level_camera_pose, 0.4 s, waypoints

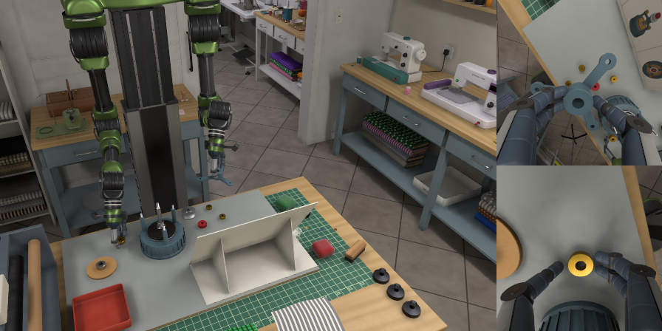R -494 1103 1163, 0 100 1, -5 -1 100, 45, tips 0 -32 145, 12 30 146, -12 31 146. L -119 887 1305, 0 100 3, -18 3 -98, 34, tips 0 26 145, 12 -25 147, -12 -25 146. Base. Camera 1971, 0 55 83, 100 0 0
R377776541500600501495499600045t500500500i500500500m500500500 L470722576500600503482503402034t500500500i500500500m500500500 B500500500

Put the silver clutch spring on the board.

R380766541502600501495499600025t500512498i500490499m500490499 L470722576500600503482503402019t500486496i500510497m500513496
